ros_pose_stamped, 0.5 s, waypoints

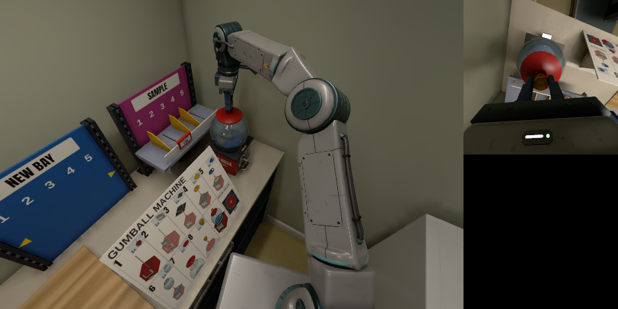R 605 350 327, 0 1 -100, -99 -11 0, 30. Base. Head 15 49. Camera -1 172 766, 64 18 -75, 27 -96 0
pose: {position: {x: 0.6048, y: 0.3495, z: 0.3266}, orientation: {x: -0.744, y: 0.668, z: 0.001, w: 0.003}}
gripper: {position: 0.0305}
base: {forward: 0.0000, left: 0.0000, turn_left: 0.000}
head: {pan: 0.270, tilt: 0.851}

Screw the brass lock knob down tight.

pose: {position: {x: 0.6051, y: 0.3487, z: 0.3275}, orientation: {x: -0.521, y: 0.853, z: 0.001, w: 0.004}}
gripper: {position: 0.0005}
base: {forward: 0.0000, left: 0.0000, turn_left: -0.001}
head: {pan: 0.254, tilt: 0.851}
